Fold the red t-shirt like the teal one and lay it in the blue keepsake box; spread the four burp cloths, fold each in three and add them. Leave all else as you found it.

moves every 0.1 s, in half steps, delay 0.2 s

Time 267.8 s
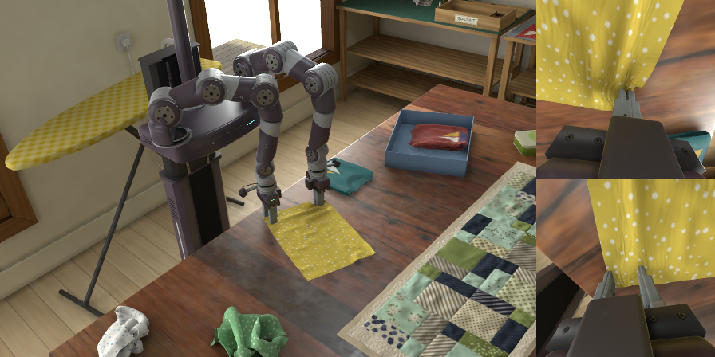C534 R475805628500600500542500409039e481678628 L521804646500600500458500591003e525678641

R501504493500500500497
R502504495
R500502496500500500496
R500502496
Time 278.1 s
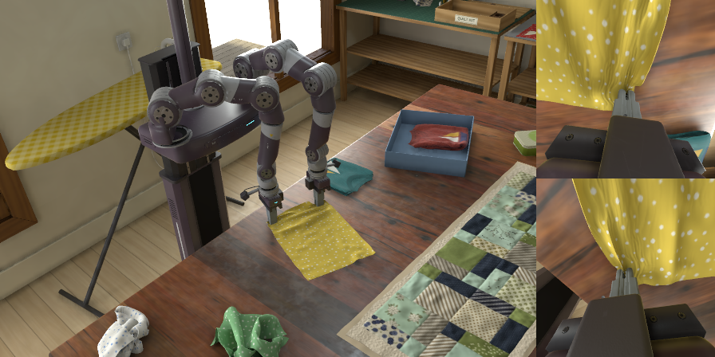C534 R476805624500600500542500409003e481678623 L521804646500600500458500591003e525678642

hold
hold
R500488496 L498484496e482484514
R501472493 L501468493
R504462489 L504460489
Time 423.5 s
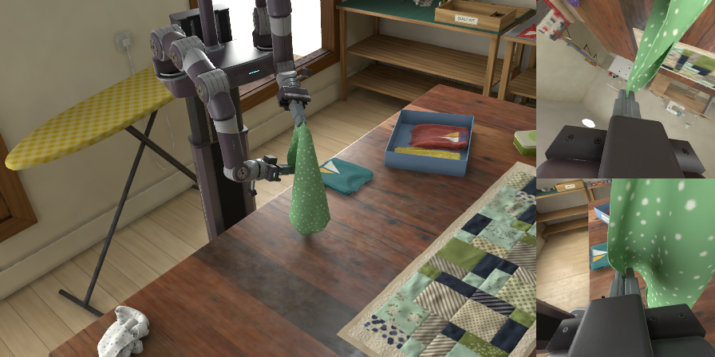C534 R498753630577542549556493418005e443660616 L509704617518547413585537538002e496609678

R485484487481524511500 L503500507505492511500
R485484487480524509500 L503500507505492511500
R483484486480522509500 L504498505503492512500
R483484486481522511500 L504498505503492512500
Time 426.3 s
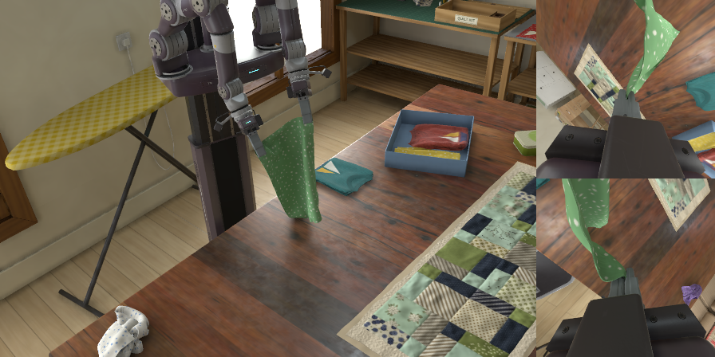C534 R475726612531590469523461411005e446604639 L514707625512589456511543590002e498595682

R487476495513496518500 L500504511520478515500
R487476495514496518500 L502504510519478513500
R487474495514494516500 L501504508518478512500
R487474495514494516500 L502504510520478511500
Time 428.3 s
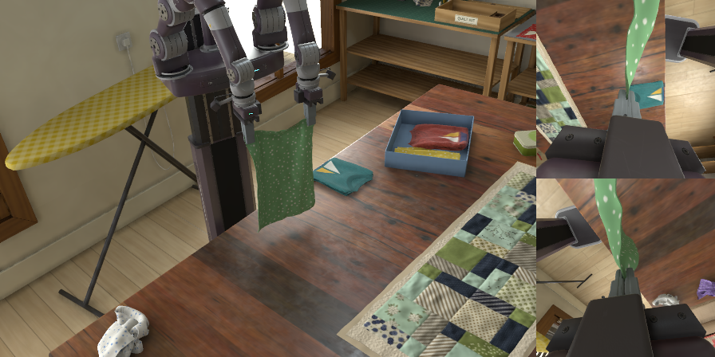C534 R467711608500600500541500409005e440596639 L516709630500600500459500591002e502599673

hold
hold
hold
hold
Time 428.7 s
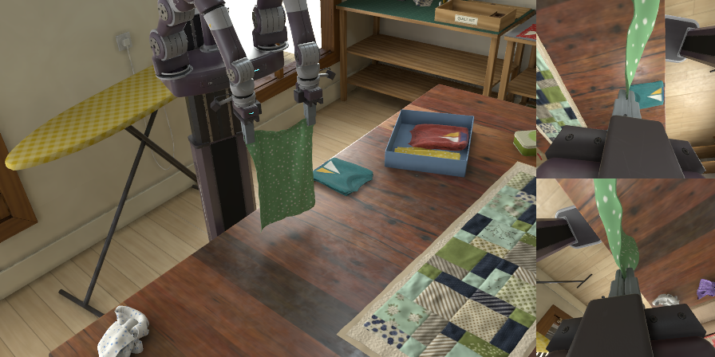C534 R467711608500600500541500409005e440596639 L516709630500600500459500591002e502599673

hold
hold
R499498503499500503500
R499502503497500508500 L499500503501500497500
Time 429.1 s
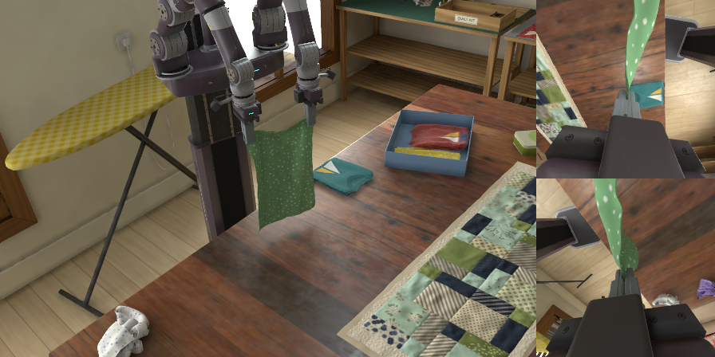C534 R467711608500600500541500409005e440596639 L516709630500600500459500591002e502599673

R498506501495500513500 L499504503502500495500
R498506501492500517500 L501506502502500495500
R496506502490500517500 L501506502502500495500
R496506502490500517500 L500506504503500492500
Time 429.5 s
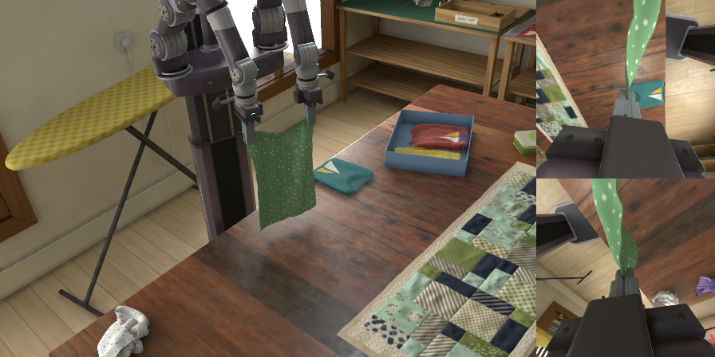C534 R467712608493600498541501409005e443598639 L516710630502600501459500591002e502600672

R498504501492500517500 L500506504503500492500
R496504502492500517500 L499504503503500492500
R496506502492500517500 L499504503502500495500
hold
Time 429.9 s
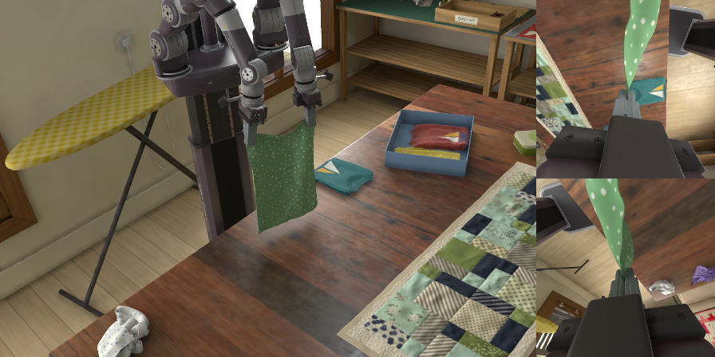C534 R467713608481598492541500409005e447601641 L517712630507600503459500591002e500601671

hold
R499498503500500500500
hold
R498498501
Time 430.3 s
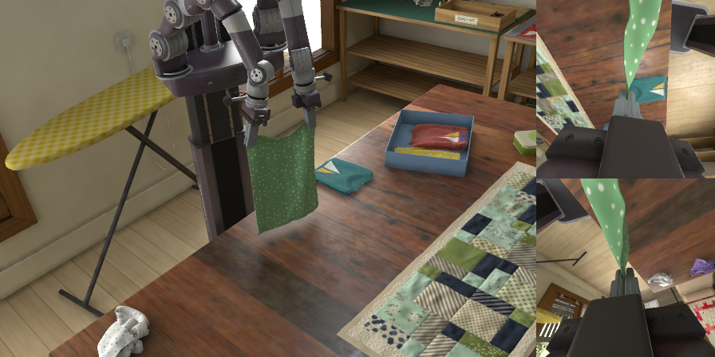C534 R466714608475596489541500409005e449602641 L517712630509600504459500591002e500601670

hold
L499500503502500499500
R496498502
L498498501
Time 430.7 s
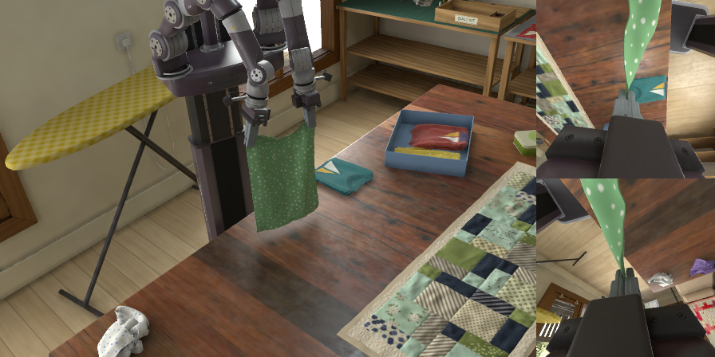C534 R466714607475596489541500409005e449602641 L517712630509600504459500591002e500602670

hold
hold
hold
hold
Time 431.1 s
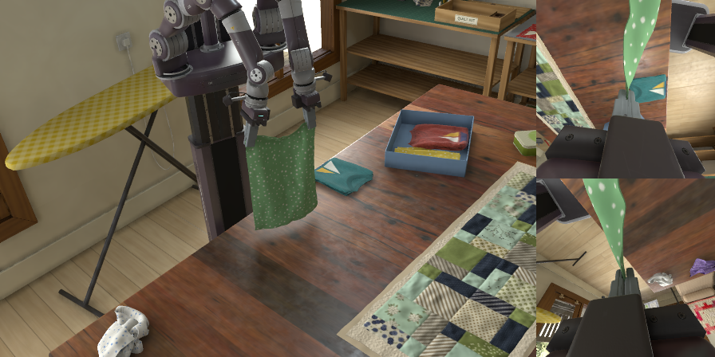C534 R466714607475596489541500409005e449602641 L517712630509599505459500591002e500602670

hold
hold
hold
hold
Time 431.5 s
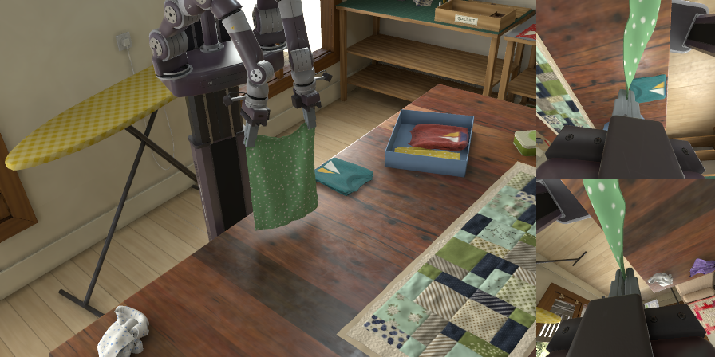C534 R466714607475596489541500409005e449602641 L517712630509599505459500591002e500602670

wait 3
R504510489 L504512489
R511524475 L510526478
R513530470 L514532472
R513528470 L513528470
R512526473 L511526471
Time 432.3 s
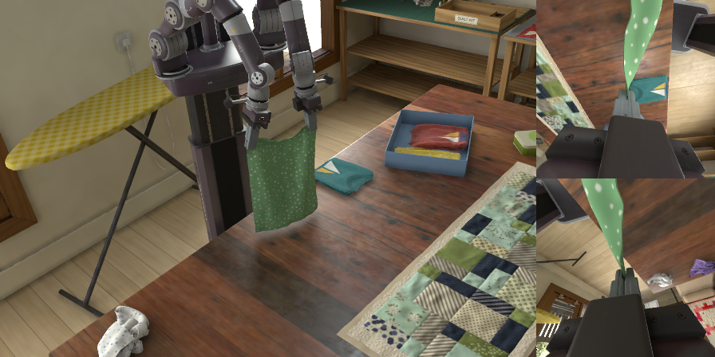C534 R468717604475596489541500409005e451607638 L518716627509599505459499591002e502607666

R510524474499500498500 L511524475
R511522475 L509524476498500501500
R511522475500498496500 L509522476
R510524474 L511522475
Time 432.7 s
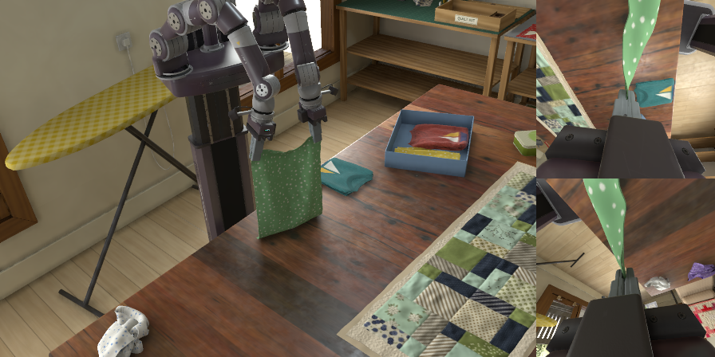C534 R470723598475596490541501409005e453613634 L521722621509599505459499591002e504613661

R510522474 L511522475498498501500
R510522474501500497500 L510524474
R512522473 L512524473498500501500
R512524473500500496500 L512524473
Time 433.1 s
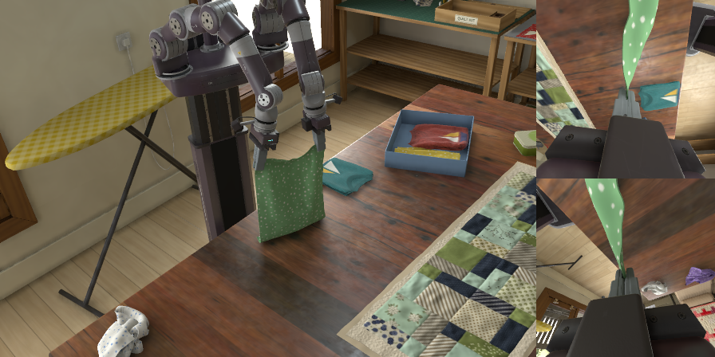C534 R473728592477597490541500409005e454620630 L524727615508600504459499591002e505620658

R512524473 L512524473498500501500
R511524471500500496500 L511524471
R513526470 L511526471498500501500
R515526469500500496500 L513526470
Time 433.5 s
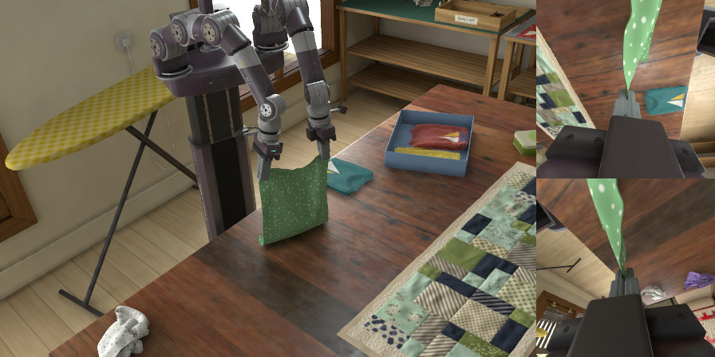C534 R476734586479597491541500409005e454628626 L526733609507600504459500591002e507629654

R512526468500500496500 L513526470498500501500
R512526468500500496500 L515528469
R511526471 L514526472498500501500
R507516481501500497500 L508516483
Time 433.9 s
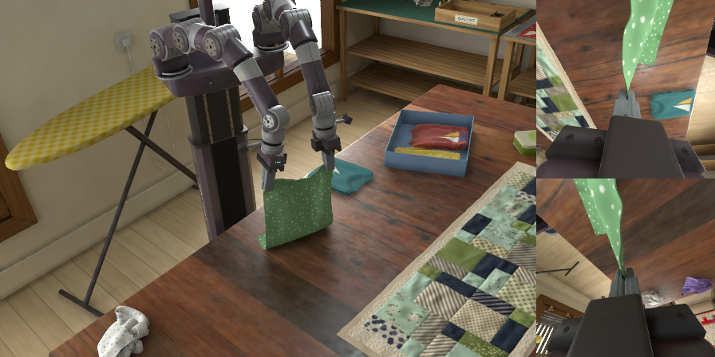C534 R479740579481598492541500409005e454638623 L529738602507600503459500591002e509639651

hold
hold
hold
hold
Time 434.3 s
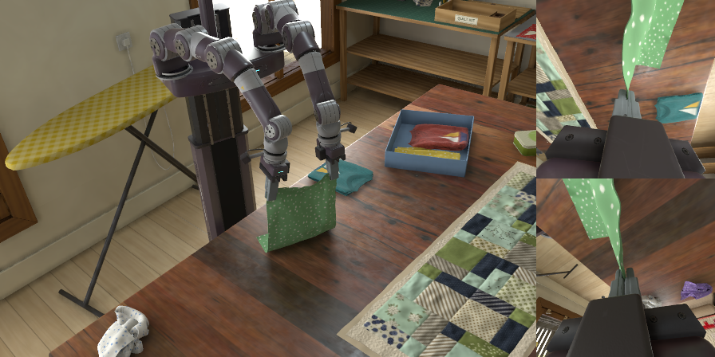C534 R480743575483598493541501409005e454643621 L531742598506600503459500591002e510643650

hold
Re501506502 Le500510500
L498498501
R499496503e501506502 Le500508500
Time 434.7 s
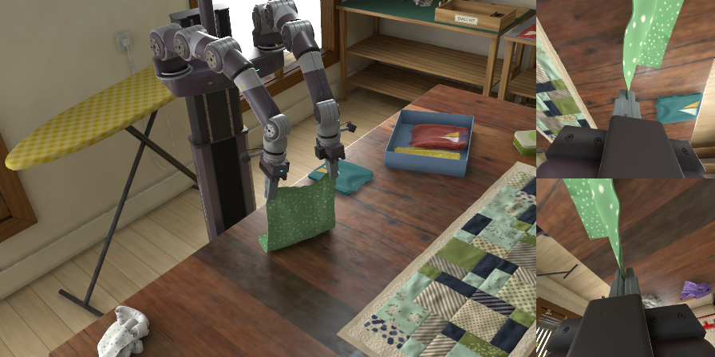C534 R480743576483598493541500409005e454643622 L531741598506600503459500591002e510644650

R499494503e499506503 L498494501e500506500
Re499508503 Le501508502
Re499508503 L499496503e501510502
Re499508503 Le501510502
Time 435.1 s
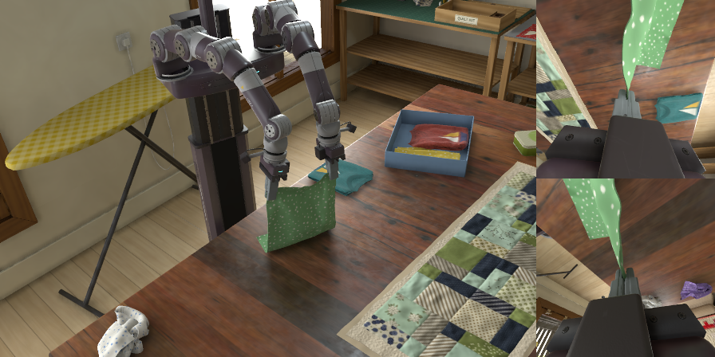C534 R481743575483598492541500409005e454643622 L531741598506600503459500591002e510644651

Re499508503 Le501510502
Re499508503 Le500508500
Re499508503 Le500508500
Re499508503 Le500510500
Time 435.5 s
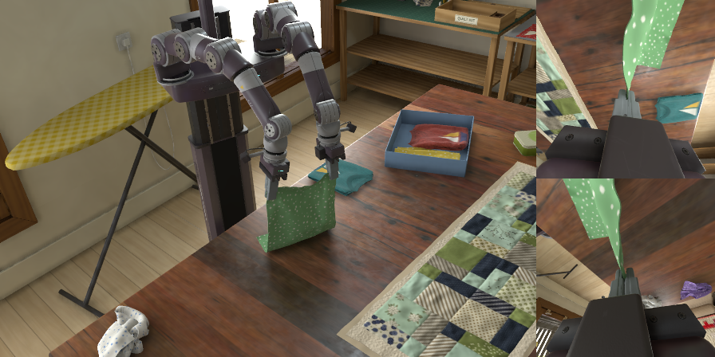C534 R480743575483598493541500409005e454644622 L531741598506600503459500591002e509645651

Re499508503 Le501510502
Re499508503 Le501510502
Re499508503 Le500508500
Re499508503 Le500510500
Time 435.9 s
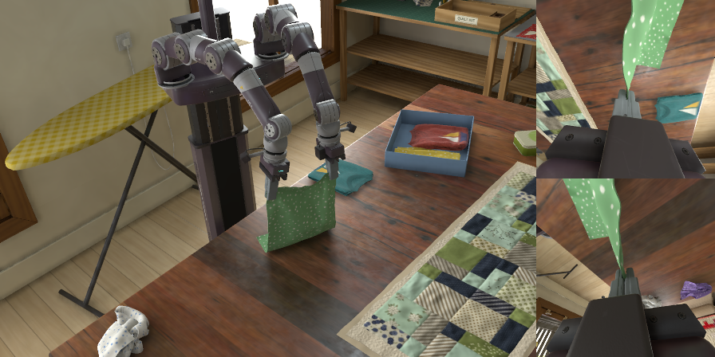C534 R481743575483598492541500409005e453644623 L531741598506600503459500591002e509646652

Re499508503 Le500510500
Re499508503 Le500510500
Re499508503 Le500508500
Re499508503 Le500510500
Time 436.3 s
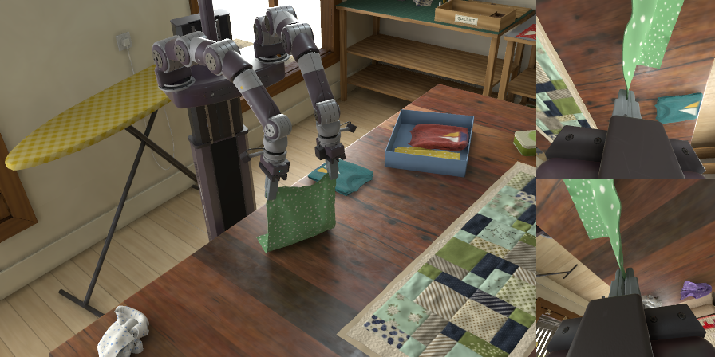C534 R481743575483598492541500409005e453645623 L531741598506600503459500591002e509646652

Re499510503 Le500510500
Re499510503 Le500510500
R499498503e499508503 L499498503e500510500
Re499508503 Le500510500
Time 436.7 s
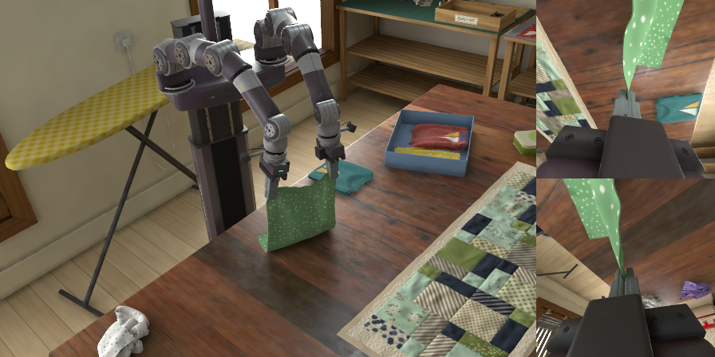C534 R480743575483598493541500409005e453646623 L531741598506600503459500591002e509647653

Re499510503 Le500512500
R497500503e499510503 Le500512500
Re498510501 L499500503e500512500
Re498510501 L499498503e500510500
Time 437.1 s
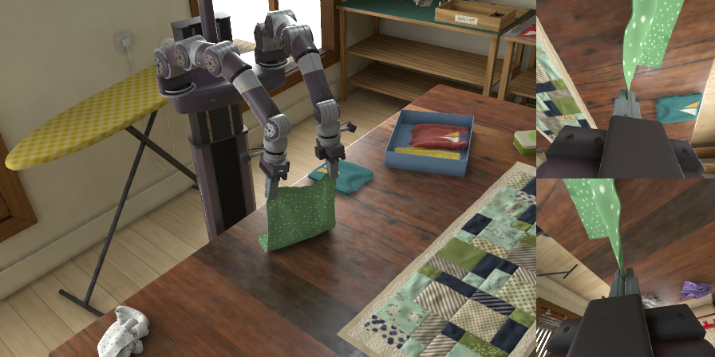C534 R481743575483598492541500409005e452647624 L531741598506600503459500591002e509648653

Re500510500 Le500510500
Re500508500 Le500508500
hold
hold
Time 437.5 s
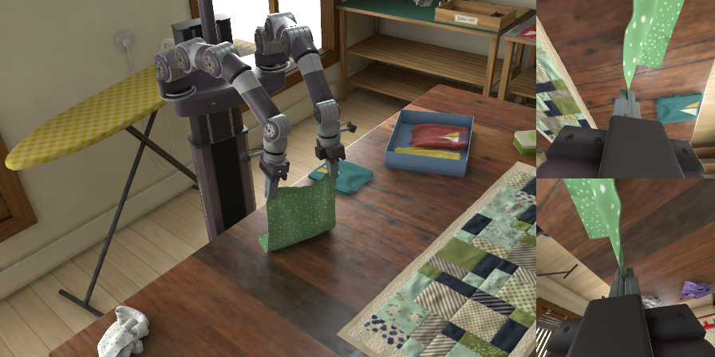C534 R480743576482598493541500409005e452648624 L531741598506600503459500591002e509649654

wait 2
L497498503
R496498506 L496498506 B502500500
R495498509 L495498509 B503500500
R495498509 L495500509 B504500500
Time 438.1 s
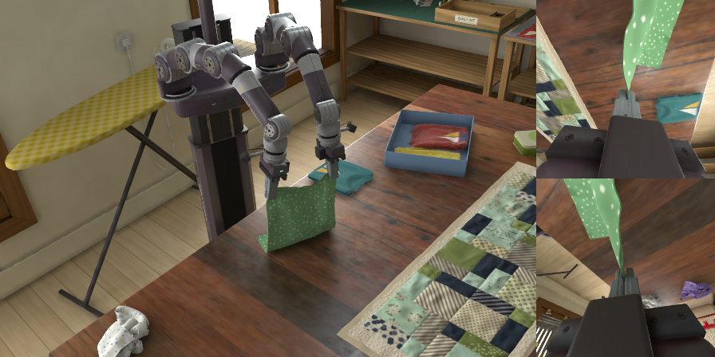C534 R480743576482598493541500409005e452647624 L531741598506600503459500591002e509649653

R493500510 L493500510 B505500500
R492500512 L492498512 B507501500
R491498515 L491496515 B508501500
R492498517 L492498517 B509500500
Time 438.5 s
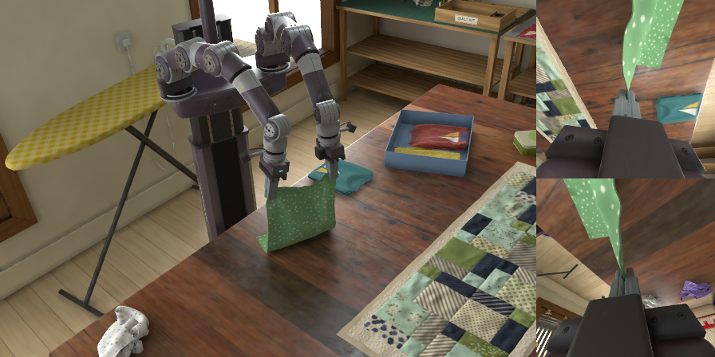C534 R480743576483598493541500409005e452646623 L531742599506600503459500591002e509648653

R490498517 L491500519 B509500500
R487498519 L488498518 B510501500
R486498522 L486498522 B511501500
R488498523 L486496524 B513500500
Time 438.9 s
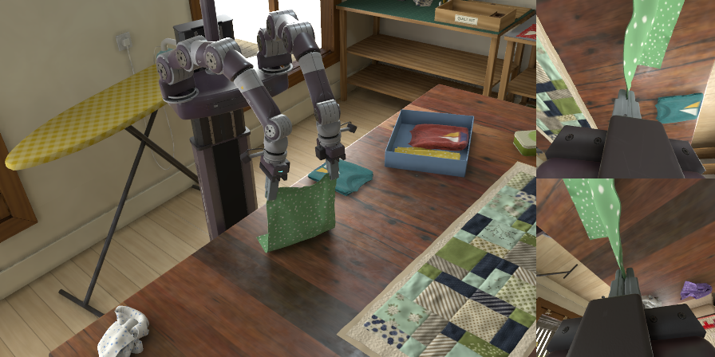C534 R481743575483598492541500409005e454642621 L531742598506600503459500591002e510644650

R487498525 L486496524 B514500500
R486498524 L485500524 B514501500
R484498527 L485500526 B514501500
R484498529 L484498529 B515501501
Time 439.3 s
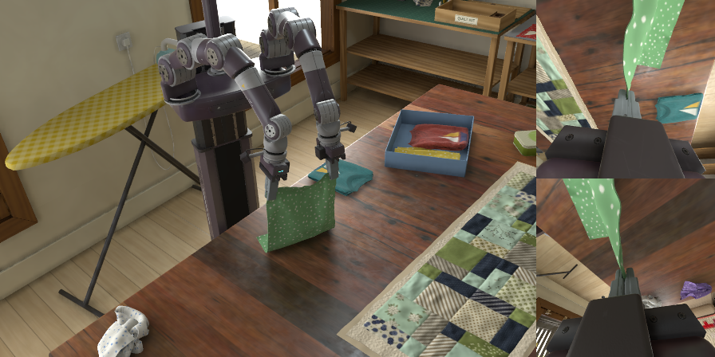C534 R481743575483598492541500409005e456638618 L531741598507600503459500591002e512640648

R484496529 L483496532 B516501501
R483500530 L483498530 B516501500
R483500530 L485498526 B517500500
R483498530 L483498530 B517500500
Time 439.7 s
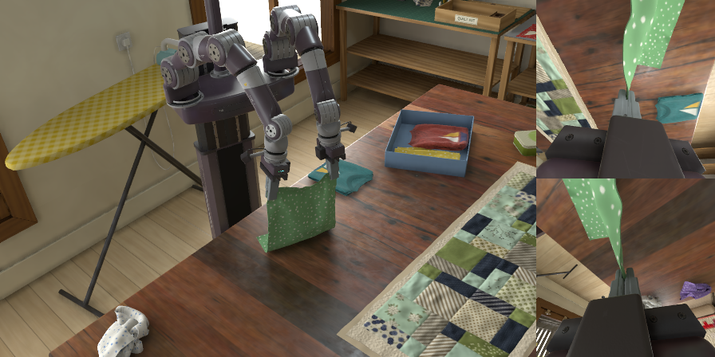C534 R481743575483598492541500409005e459635615 L531741598507600502459501591002e514636645

R483498530 L482498532 B517501500
R482500532 L482498532 B518501500
R482498534 L483496532 B518501500
R483498532 L483498532 B518501500
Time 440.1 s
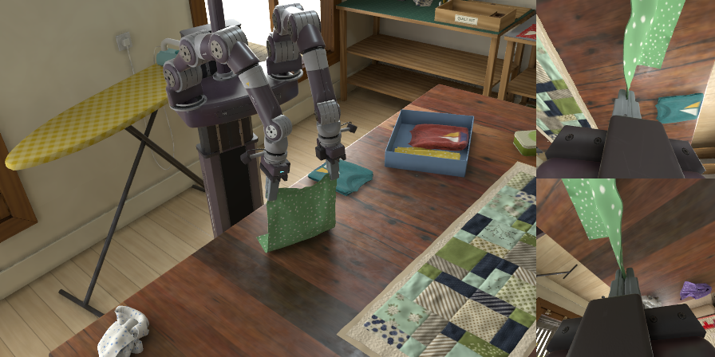C534 R481743575483598492541500409005e460632612 L531742598507600503459500591002e515633642

R481500531 L482498532 B518501500
R481498531 L482498532 B517501500
R483498530 L483498530 B517501500
R483498532 L483498530 B517501500
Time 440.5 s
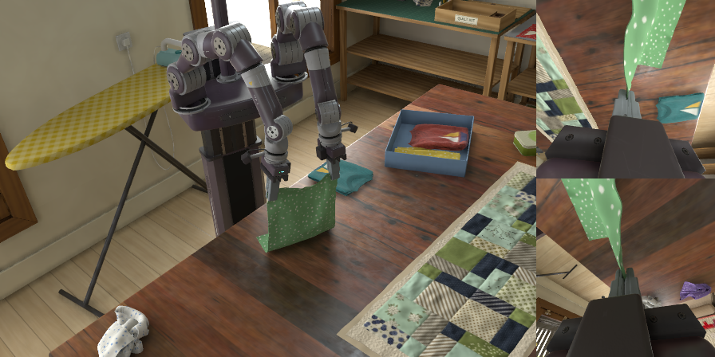C534 R481743575483598492541500409005e464628607 L532741598507600502459500591002e517629637

R483498532 L483498532 B517500501
R483500530 L484498529 B516500501
R484498527 L484498527 B516501500
R484498527 L482498528 B516501500
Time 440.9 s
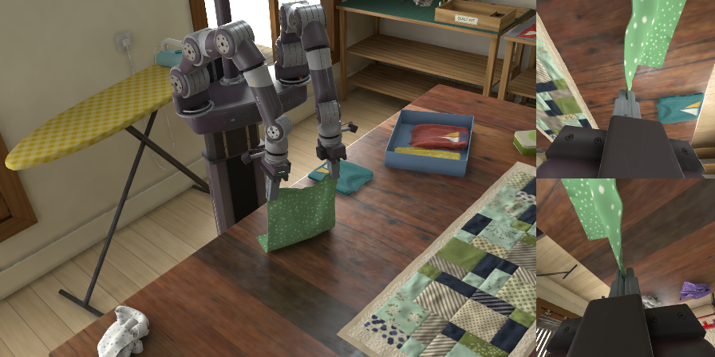C534 R481743575483598492541500409005e466625603 L532741598506600503459500591002e519627634

R485498526 L485498526 B515501500
R487498525 L487498525 B514501500
R486498524 L486498524 B513501500
R486500524 L486498524 B512500500
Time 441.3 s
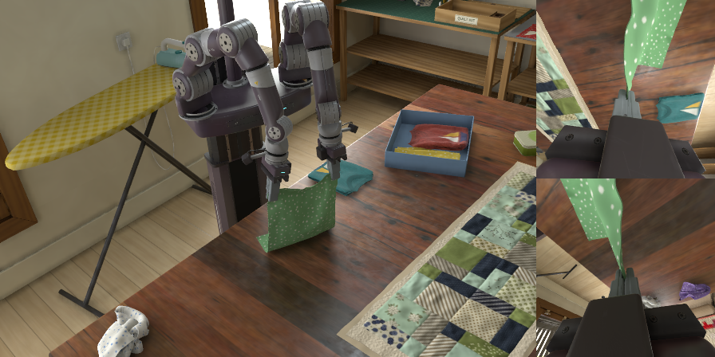C534 R482743574483598492541500409005e469623600 L532742597506600503459500591002e521625630

R487500521 L487498521 B511500500
R488500518 L488498518 B510500500
R490498517 L490498517 B509501500
R492498517 L491498515 B509501500
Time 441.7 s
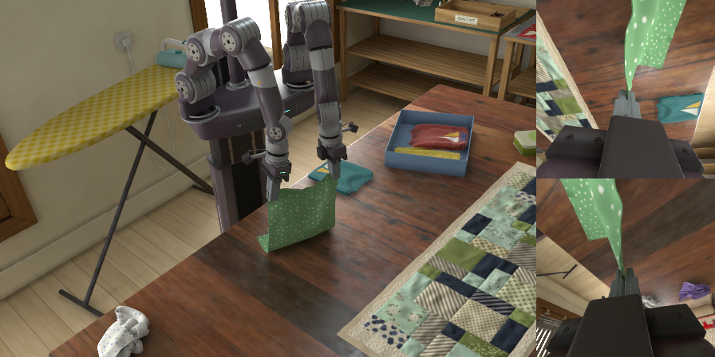C534 R481743574482598492541500409005e471622598 L532741597506600503459500591002e522623628

R491498515 L491498515 B508500500
R492498512 L493500514 B506500500
R493498510 L494500511 B505500500
R493498510 L493498510 B504500500
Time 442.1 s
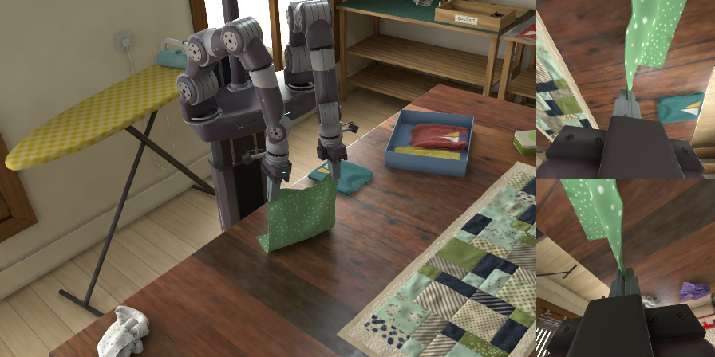C534 R482743574482598492541500409005e472621596 L532741597506600503459500591002e522622626

B503500500
R498500505 L497498503
hold
hold
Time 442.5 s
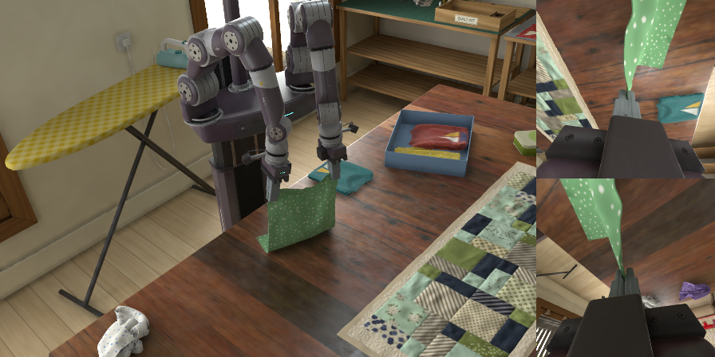C534 R482743574483598492541500409005e472621595 L532741597506600503459500591002e523622626

hold
hold
hold
hold
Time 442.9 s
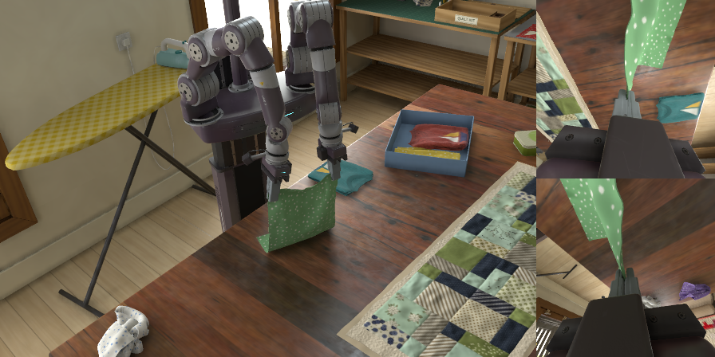C534 R482743574482598492541500409005e472621596 L532741597506600503459500591002e523622626

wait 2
R499496503e497502503 L499496503e500502504
Re492504506 Le498504510
Re489506509 Le498508514
Re487508510 Le497510517
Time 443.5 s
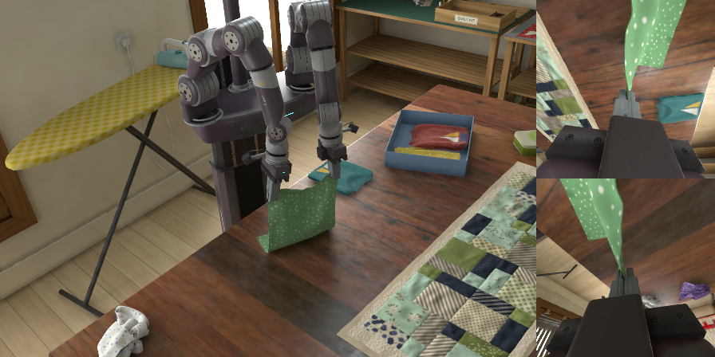C534 R482743574482598492541500409005e472621596 L532741597506600503459500591002e523623627

Re486508513 Le497510517
Re486510513 Le497510517
Re486510513 Le497512517
Re486510513 L498498501e497512517
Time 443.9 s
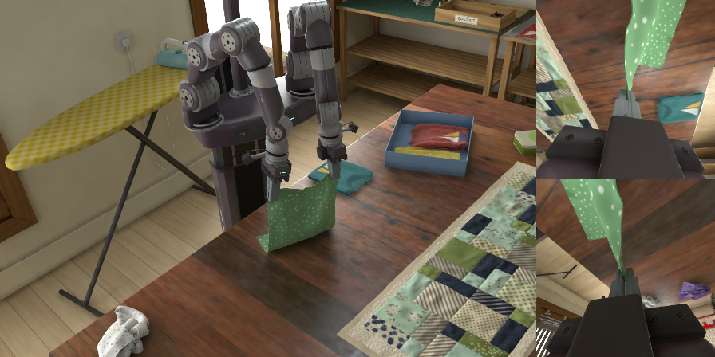C534 R482743574483598492541500409005e469623599 L532741597506600502459500591002e522625630

Re488510512 Le497512517
Re488510512 Le498512514
Re489510509 Le498512514
Re489510509 Le499510512
